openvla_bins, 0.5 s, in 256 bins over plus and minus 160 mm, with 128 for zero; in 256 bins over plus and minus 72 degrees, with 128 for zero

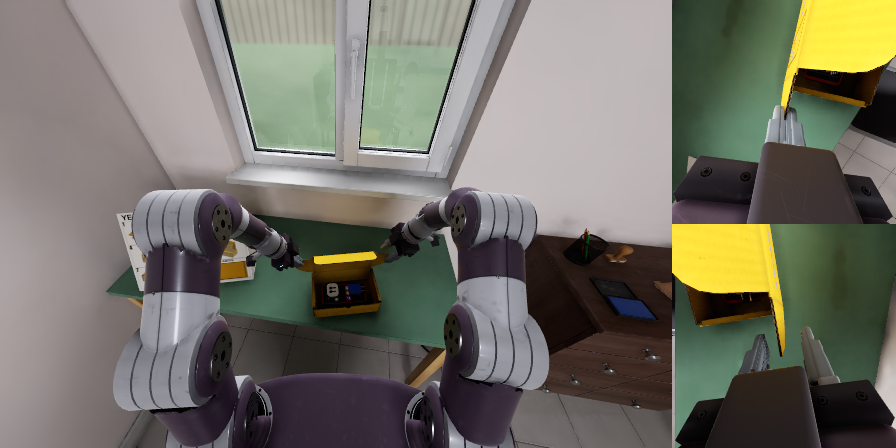R 176 101 770, -39 55 74, -12 -83 55, 40. L -126 129 746, 34 47 81, 16 83 -54, 2. Base. Camera 1519, 0 -72 -69

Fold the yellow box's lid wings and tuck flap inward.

127 128 128 129 128 128 0 128 128 128 128 128 128 0 128 128 128
